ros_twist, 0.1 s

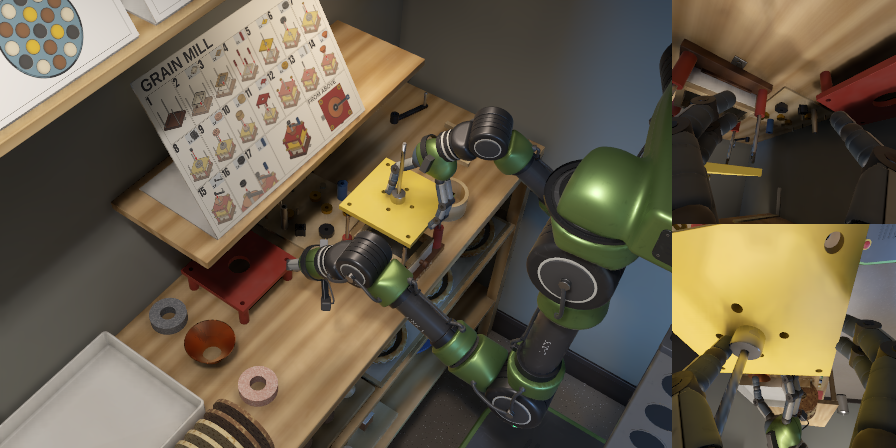R 467 -12 194, 15 33 -93, -99 5 -15, 95, tips 0 -55 145, 12 57 147, -12 57 147. L 536 189 141, 32 -46 -83, 82 57 0, 90, tips 0 54 145, 12 -53 147, -12 -53 147. Base. Camera -57 991 1427, 38 -53 -76, -81 -59 1

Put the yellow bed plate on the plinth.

right_twist: {linear: {x: 0.015, y: -0.003, z: -0.008}, angular: {x: -0.03, y: 0.06, z: -0.04}}
right_gripper: {position: 0.080}
right_thumb: {thumb_x: 0.000, thumb_y: 0.000, thumb_z: 0.000}
right_index: {index_x: 0.000, index_y: 0.000, index_z: 0.000}
right_middle: {middle_x: 0.000, middle_y: 0.000, middle_z: 0.000}
left_twist: {linear: {x: 0.000, y: 0.000, z: 0.000}, angular: {x: 0.00, y: 0.00, z: 0.00}}
left_gripper: {position: 0.091}
left_thumb: {thumb_x: 0.000, thumb_y: 0.000, thumb_z: 0.000}
left_index: {index_x: 0.000, index_y: 0.000, index_z: 0.000}
left_middle: {middle_x: 0.000, middle_y: 0.000, middle_z: 0.000}
cmd_vel: {linear: {x: 0.000, y: 0.000}, angular: {z: 0.00}}
